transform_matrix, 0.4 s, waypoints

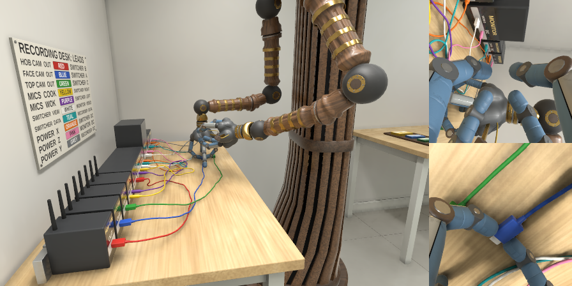R 435 -160 4, 0 0 -100, 99 13 0, 17, tips 0 -18 162, 134 0 168, 0 19 162, -134 0 167. L 416 22 180, 85 -50 -15, 45 57 69, 38, tips 0 29 179, 29 0 179, 0 -29 179, -29 0 179. Base. Camera 334 1179 436, 3 -97 -25, -100 -2 -3
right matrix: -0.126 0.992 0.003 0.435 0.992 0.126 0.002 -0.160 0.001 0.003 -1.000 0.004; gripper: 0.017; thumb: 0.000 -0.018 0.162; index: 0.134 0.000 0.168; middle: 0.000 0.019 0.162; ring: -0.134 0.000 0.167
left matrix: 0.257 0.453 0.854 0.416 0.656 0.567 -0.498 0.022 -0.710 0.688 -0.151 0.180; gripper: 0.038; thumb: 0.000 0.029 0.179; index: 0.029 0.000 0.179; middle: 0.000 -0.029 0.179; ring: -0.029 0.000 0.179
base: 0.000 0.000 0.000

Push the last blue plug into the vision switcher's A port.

right matrix: -0.125 0.992 0.003 0.435 0.992 0.125 0.000 -0.160 0.000 0.003 -1.000 0.024; gripper: 0.002; thumb: 0.000 -0.016 0.161; index: 0.124 0.000 0.174; middle: 0.000 0.015 0.159; ring: -0.121 0.000 0.175
left matrix: 0.257 0.453 0.854 0.417 0.656 0.567 -0.498 0.022 -0.710 0.688 -0.151 0.180
base: 0.000 0.000 -0.001
